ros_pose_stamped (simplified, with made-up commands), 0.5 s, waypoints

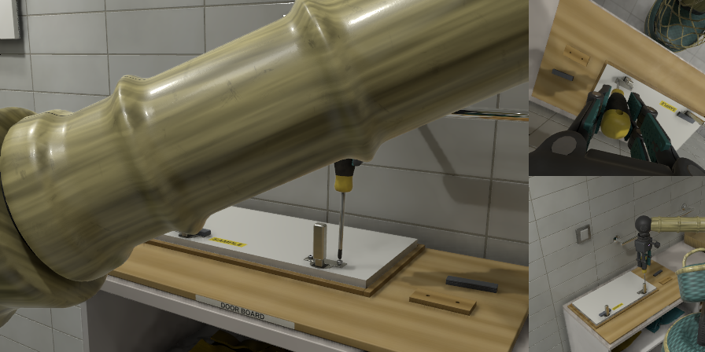R 640 -355 209, 0 0 -100, -12 99 0, 30. Camera -139 -635 344, 87 46 -21, 47 -88 0
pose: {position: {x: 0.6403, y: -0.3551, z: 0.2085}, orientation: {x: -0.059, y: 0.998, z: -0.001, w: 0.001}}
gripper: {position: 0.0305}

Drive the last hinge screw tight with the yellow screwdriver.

pose: {position: {x: 0.6405, y: -0.3535, z: 0.2030}, orientation: {x: -0.171, y: 0.985, z: 0.000, w: 0.001}}
gripper: {position: 0.0214}
